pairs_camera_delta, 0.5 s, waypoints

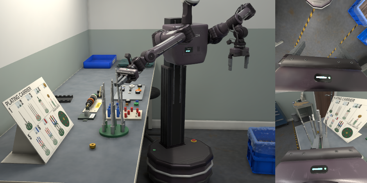R -100 -38 1672, -49 54 -68, -85 -13 50, 10. L 607 -146 1993, 1 96 28, 91 -13 40, 110. Base. Camera 659, -1 -96 -28

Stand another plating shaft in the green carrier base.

R: position x=+26 y=+25 z=-53 rotation rx=-5.8 ry=-0.8 rz=+3.6 grip=-10 | L: position x=+0 y=-1 z=+0 | base forward=+0 left=+0 turn_left=+0.0
